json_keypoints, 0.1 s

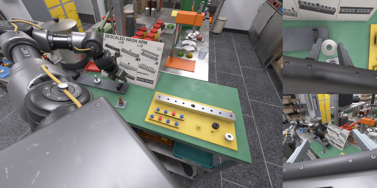R 325 12 581, 20 97 -10, 97 -19 15, 110. L 373 563 125, 43 13 -89, 29 -96 0, 40. Base. Head 50 49. Camera 101 60 629, 42 50 -75, 76 -64 0
{"right": {"points": [301.3, -104.9, 593.1, 262.3, 24.0, 571.0, 388.6, -0.1, 590.0]}, "left": {"points": [321.9, 547.4, 231.9, 381.9, 534.4, 124.5, 364.6, 591.4, 124.5]}, "base": [0.0, 0.0, 0.000], "head": [0.870, 0.852]}

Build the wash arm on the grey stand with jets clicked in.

{"right": {"points": [301.0, -105.4, 593.1, 262.1, 23.5, 571.1, 388.4, -0.7, 590.1]}, "left": {"points": [275.8, 582.0, 226.3, 339.3, 600.2, 125.6, 330.5, 619.1, 125.7]}, "base": [0.3, 0.0, 0.000]}
